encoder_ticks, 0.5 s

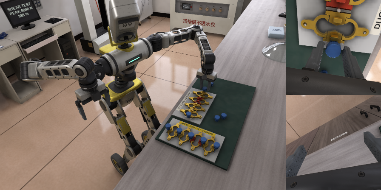R joints 12 115 13 117 -56 100 -150, 292 -362 297, 0 0 -100, 0 100 0, 110. L joints 89 75 -98 116 -94 83 -38, 372 332 60, -1 0 -100, -98 -19 1, 35. Torso joints 359. Base. Camera 934 -608 881, -61 48 -63, 66 74 -8
2190,3360,2195,3381,1415,3186,346,110,3064,2904,934,3369,981,2988,1616,35,359,0,0,2048

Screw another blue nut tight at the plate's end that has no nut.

2190,3359,2195,3382,1414,3186,346,110,3054,2904,944,3371,976,2991,2389,35,359,0,0,2048
